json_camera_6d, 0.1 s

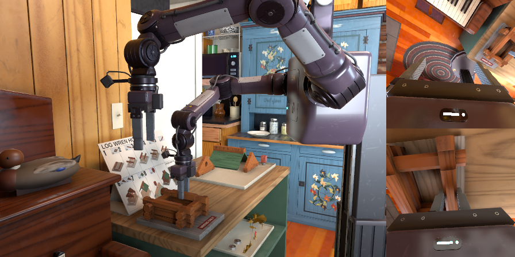R -36 250 1179, 1 99 14, 50 -13 86, 26. L -118 29 761, 1 99 15, 9 -15 99, 110. Base. Camera 499, -1 -99 -14
{"right": {"position": [-0.036, 0.250, 1.179], "rotation": [-0.866, -0.066, 0.495, 0.500, -0.128, 0.857], "gripper": 0.026}, "left": {"position": [-0.118, 0.029, 0.761], "rotation": [-0.996, -0.006, 0.090, 0.090, -0.145, 0.985], "gripper": 0.110}, "base": [0.000, 0.000, 0.000]}

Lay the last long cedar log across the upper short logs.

{"right": {"position": [-0.036, 0.251, 1.178], "rotation": [-0.866, -0.065, 0.496, 0.500, -0.130, 0.856], "gripper": 0.040}, "left": {"position": [-0.118, 0.029, 0.761], "rotation": [-0.996, -0.005, 0.090, 0.090, -0.144, 0.985], "gripper": 0.110}, "base": [0.000, 0.000, 0.000]}
